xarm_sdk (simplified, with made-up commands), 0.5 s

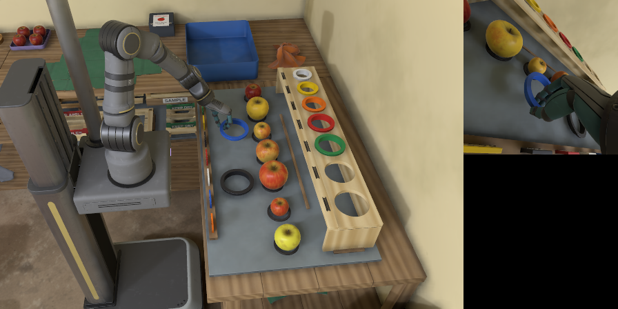R 363 190 73, 0 0 -100, 92 -38 0, 6, tips 13 28 104, 18 46 106, 4 47 106. Base. Camera 279 -925 1028, 7 71 -70, 99 -10 0
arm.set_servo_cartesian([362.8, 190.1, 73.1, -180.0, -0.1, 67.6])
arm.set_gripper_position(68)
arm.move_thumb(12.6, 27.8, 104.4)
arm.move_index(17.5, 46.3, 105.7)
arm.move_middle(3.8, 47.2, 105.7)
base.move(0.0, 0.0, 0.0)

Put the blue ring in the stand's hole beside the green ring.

arm.set_servo_cartesian([456.9, 102.4, 141.9, -180.5, 0.1, 58.1])
arm.set_gripper_position(0)
arm.move_thumb(13.6, 40.2, 100.7)
arm.move_index(16.9, 37.5, 102.4)
arm.move_middle(3.9, 43.2, 103.9)
base.move(0.0, 0.1, 0.0)
